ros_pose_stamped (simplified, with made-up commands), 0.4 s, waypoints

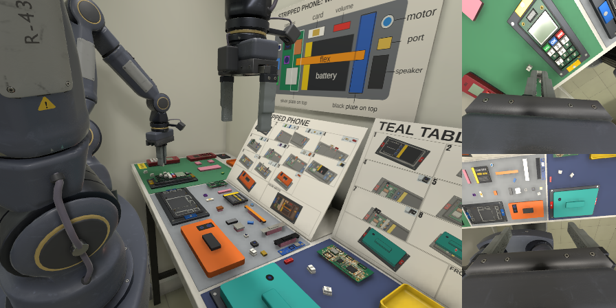R 339 -165 295, 0 0 -100, 0 -100 0, 110. L 316 366 65, 0 0 -100, -76 -65 0, 8. Base. Camera 114 -512 348, 48 83 -28, 87 -50 3
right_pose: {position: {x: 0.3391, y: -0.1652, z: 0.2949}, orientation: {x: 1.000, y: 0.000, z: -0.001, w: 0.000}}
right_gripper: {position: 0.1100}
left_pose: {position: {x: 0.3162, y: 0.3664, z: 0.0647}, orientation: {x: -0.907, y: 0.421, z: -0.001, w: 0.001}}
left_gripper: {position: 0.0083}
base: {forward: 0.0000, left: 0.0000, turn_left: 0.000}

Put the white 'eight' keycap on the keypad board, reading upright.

right_pose: {position: {x: 0.3388, y: -0.1653, z: 0.2950}, orientation: {x: 1.000, y: 0.000, z: 0.000, w: 0.000}}
left_pose: {position: {x: 0.2994, y: 0.3104, z: 0.0580}, orientation: {x: -0.723, y: 0.691, z: -0.001, w: 0.002}}
left_gripper: {position: 0.0057}
